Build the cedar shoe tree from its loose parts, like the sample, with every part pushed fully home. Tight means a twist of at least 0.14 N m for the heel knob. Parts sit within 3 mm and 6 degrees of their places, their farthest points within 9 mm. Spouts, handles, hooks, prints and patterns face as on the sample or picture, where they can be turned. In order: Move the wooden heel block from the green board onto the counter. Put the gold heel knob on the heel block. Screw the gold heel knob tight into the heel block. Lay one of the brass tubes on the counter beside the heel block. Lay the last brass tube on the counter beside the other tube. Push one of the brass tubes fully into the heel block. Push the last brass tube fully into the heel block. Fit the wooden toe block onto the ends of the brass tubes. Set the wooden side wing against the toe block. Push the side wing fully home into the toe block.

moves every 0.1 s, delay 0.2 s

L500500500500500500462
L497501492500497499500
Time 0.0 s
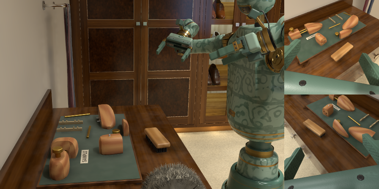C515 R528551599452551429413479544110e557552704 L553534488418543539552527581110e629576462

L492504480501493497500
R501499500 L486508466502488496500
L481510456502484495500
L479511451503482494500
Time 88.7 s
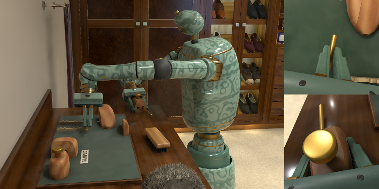C515 R498620619530551420406501465055e496602733 L446608539501583444400500497008e517559573

L509489513500519500500
L510492515500519499500
L512494515501519499500
L512496515501520500500
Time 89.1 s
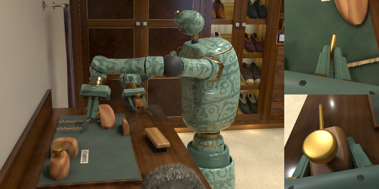C515 R498620619530551420406501465055e496602733 L449600543484582446404500527008e527553563

L512497516501520500500
L512498516501519500500
L512498516500519500500
L512499517500520500500
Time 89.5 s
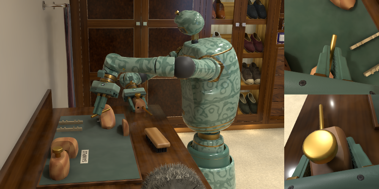C515 R498620619530551420406501465055e496602733 L454599550470583453416500554008e538553554

L512499517501520499500
L512500517501519499500
L513500517501519500500
L513500517500519500500
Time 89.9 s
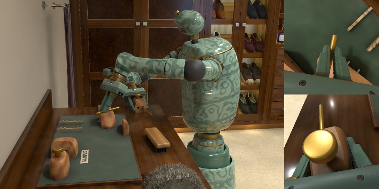C515 R498620619530551420406501465055e496602733 L459598557458583464435500576008e547555549

L513500517500519500500
L513500517501520500500
L514500517501520500500
L514500517501520500500
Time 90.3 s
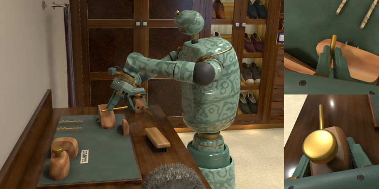C515 R498620619530551420406501465055e496602733 L464598564449583477459501591008e556557545

L513499517500519500500
L514500517500519500500
L514500518501519500500
L514500518501520500500
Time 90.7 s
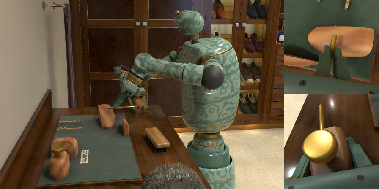C515 R498620619530551420406500465055e496602733 L469598570445583491484500599008e564560543

L515500517500520499500
L515500517500519499500
L515499517501519500500
L515500517501520500500
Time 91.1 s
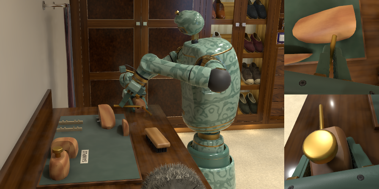C515 R498620619530551420406500465055e496602733 L476599578445583509516501599008e570563541

L515500518500520500500
L515500518500519500500
L516501517501519500500
L516501517501520500500
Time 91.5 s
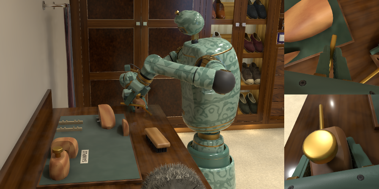C515 R498620619530551420406500465055e496602733 L482599585449583522541501591008e574564541

L516502517500520500500
L515503517500519499500
L515504517500520499500
L515505517500520500500
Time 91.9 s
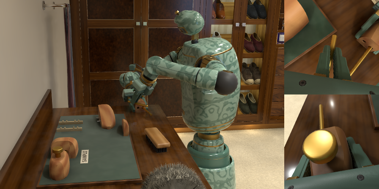C515 R498620619530551420406500465055e496602733 L489600593459583538568501573008e576565541

L514507516501520500500
L513510516501519500500
L509516515500517500500
L505521513500515500500e487497500
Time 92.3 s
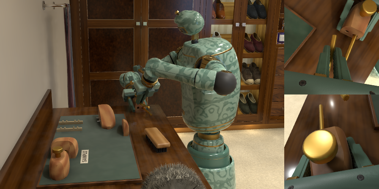C515 R498620619530551420406500465055e496602733 L495602599470583547584500554008e575565541

L501523510500510500500
L499522508
L500514504
L500504501
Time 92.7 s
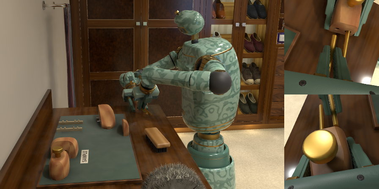C515 R498620619530551420406501465055e497602733 L497612605481583552594500534008e571565541

hold
hold
L499499509
L498498516501499500500
L498498513
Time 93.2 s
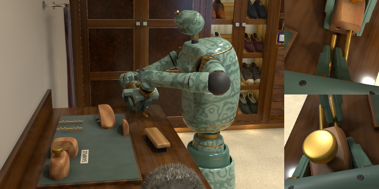C515 R498620619530551420406500465055e497602733 L497614606481583552594500534008e570565541

L499498506
L501499503500500500500
L501500504
L500501504
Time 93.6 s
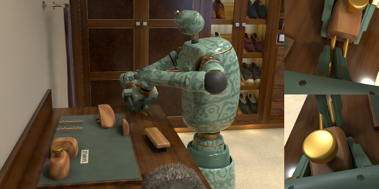C515 R498620619530551420406501465055e496602733 L496614610481583552594500535008e567564542

L498501503
L498500504
L499499504
L500499504
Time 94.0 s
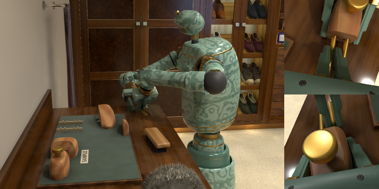C515 R498620619530551419406501466055e497602734 L496614611481583552594500535008e566564542

hold
hold
L501499501
L502499499
L503499497
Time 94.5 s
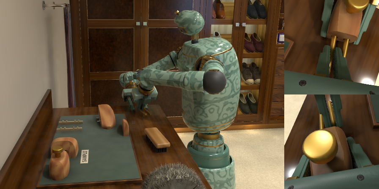C515 R497620619530551419406501466055e496602734 L495614611481583552594500535008e565564542

L503499495
hold
hold
hold
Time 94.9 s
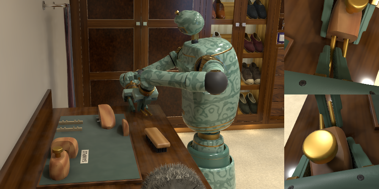C515 R498620618530551420406500465055e496602733 L496614610481583553594500535008e567565542

L500499499500500500510
L499498499500500500506
L500488497498500499500
L502479494496500499500
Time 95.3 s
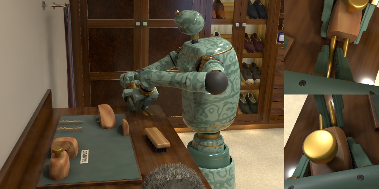C515 R498620618530551420406501465055e497602733 L496614610481583553594500535018e567565542

L505481487491500497500
L508488479486500495500
L511496473483500493500
L512502470482500493500
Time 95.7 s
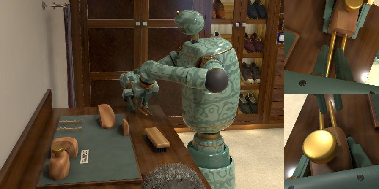C515 R498620618530551420406500465055e497602733 L497607605483588545594500535014e567563542

L513507468481501493500e497493501
L513509469481501492486e496493500
L512512472481500493500e494495501
L509516477483500494500e492498501
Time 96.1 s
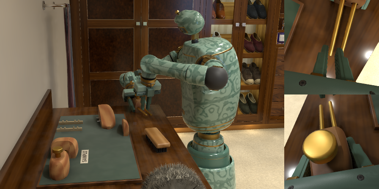C515 R498620618530551420406501465055e497602733 L502608594491597524594500535014e567561542

L505519487488500495500e491498501
L503519496494500497500
L501512500
hold
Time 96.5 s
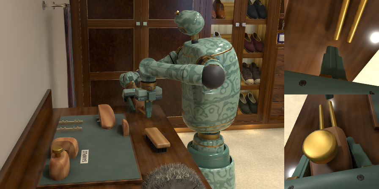C515 R498620618530551420406501465055e496602733 L505615585500600501594500535000e564559543

L500500501
hold
hold
hold
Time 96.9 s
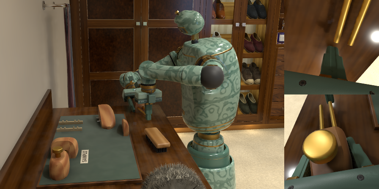C515 R498620618530551420406501465055e496602733 L505617585500600500594500535000e563560543

L499500507
L497500513500501501500
L496500513
L497499509500500500500
L497499508
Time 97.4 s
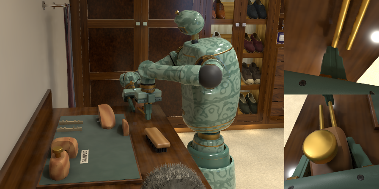C515 R498620618530551420406501465055e496602733 L504618588500600500594500534000e561559543

L496499509
L495498510
L495498511
hold
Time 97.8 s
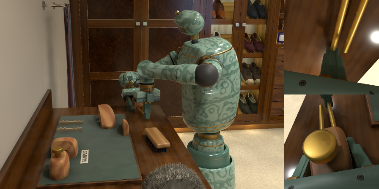C515 R497620620529551419406501467055e496602735 L504618590500600499594500535000e558558544

hold
hold
L500498508
L503497509
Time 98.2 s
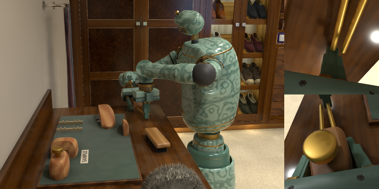C515 R496620621528552419405501468055e496602736 L503618591501600498594500535000e556558545

L501495507
L496494503
L492496502
L491500501
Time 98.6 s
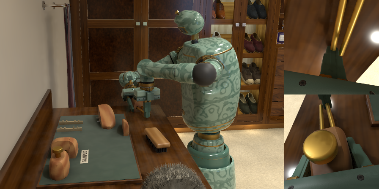C515 R497620620529552420406501466055e496602735 L503617592500600498594500535000e557558545

L494504502
L498507503
L503506505
L505503506
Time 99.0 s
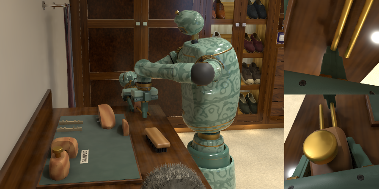C515 R497620620529552420406500466055e496602734 L501618592500600499594500535000e555557545

L503497506
L500494504
hold
L498497503
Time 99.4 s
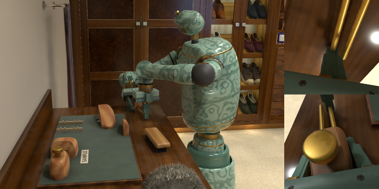C515 R497620620529552420406501466055e496602734 L502618593500600499594500535000e556558545

hold
hold
L496499507
L494499511
L493499514
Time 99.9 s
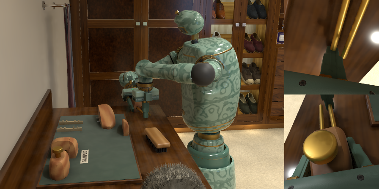C515 R497620620529552419406501466055e496602734 L502618592500600499594500535000e555558545

L494498515
L495498515
L495499515
L496499513
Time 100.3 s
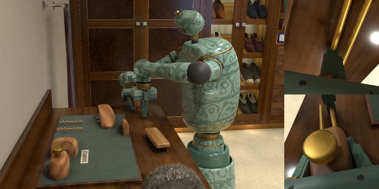C515 R497620620529552419406501467055e496602735 L500618596501600498594500535000e551557547

hold
L497498510
hold
L497498509
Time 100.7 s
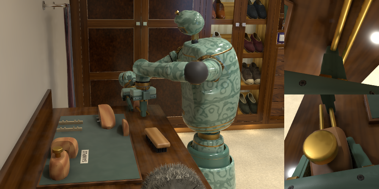C515 R496620622528552420406500467055e496602736 L500618597501600498593500536000e549557547

L499498504
L502498498
L504499493
L505499490
L506499485502500501500
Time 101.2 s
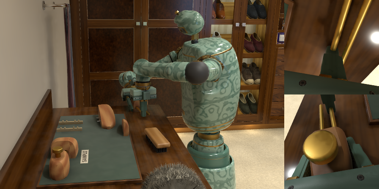C515 R496620621528552419406500467055e496602735 L500618596501600498594500535000e551557547

L510500481502500501500
L517500484
L521499490501501500500
L516499501501501500500
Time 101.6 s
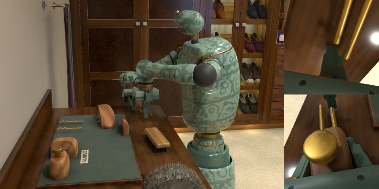C515 R498620619530552420406500465055e496602733 L503617590499600500594500534000e559559544

L509500511
L503500513
L500499510
L498499509e493495501
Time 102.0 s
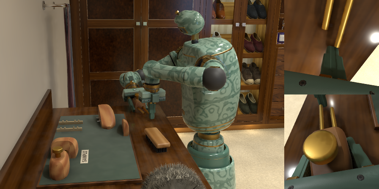C515 R498620619530552420406500465055e496602733 L509618590499600502594500533000e565561542

L497499510e491493502
L496499511
L496498511
L496498510502501501500
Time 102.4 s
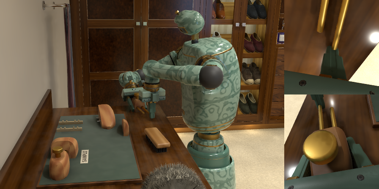C515 R497620620530552420406500465055e496602734 L509618592500600501594500534000e562559543

hold
hold
hold
L501498509
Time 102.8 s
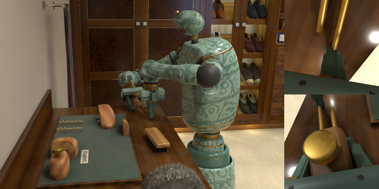C515 R496620621530552420406500465055e496602735 L509618593500600500594500534000e560559543

L503498509
L500495507
L496493504
L492495502
L490500501
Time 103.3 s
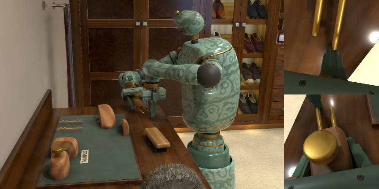C515 R497620620530552420406500465055e496602734 L510617594500600500594500534000e561559543

L493504502
L497507503
L502506505
L505502506
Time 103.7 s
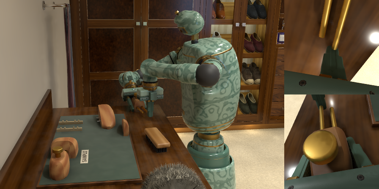C515 R497620620530552420406500465055e496602734 L507617594500600501594500534000e559558544

L504498505
L501495504
hold
L498497504
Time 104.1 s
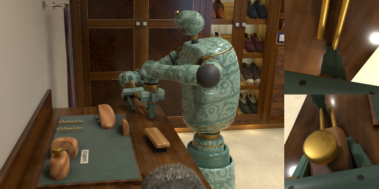C515 R497620620531552420407500464055e496601734 L508618594499600501594500534000e560559543

hold
hold
L495499508
L492499512
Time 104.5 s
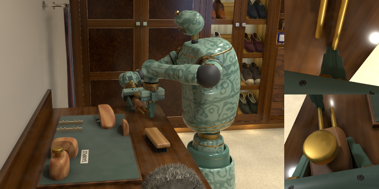C515 R497620620530552420406500465055e496602734 L508618594500600501594500534000e560559543

L492499514
L493498515
L494499516
L494499516
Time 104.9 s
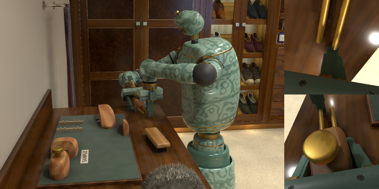C515 R497620621530552420406500465055e496602735 L507618597500600501594500534000e557558545

L495500513
hold
hold
hold
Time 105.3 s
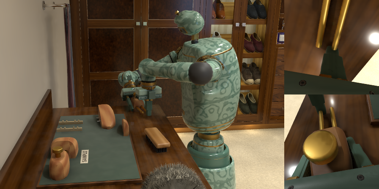C515 R496620622530553421406501465055e496601735 L506617600500600500594500534000e553557546

L499499503
L501499498
L502499494
L503498491
L502489491503500502500
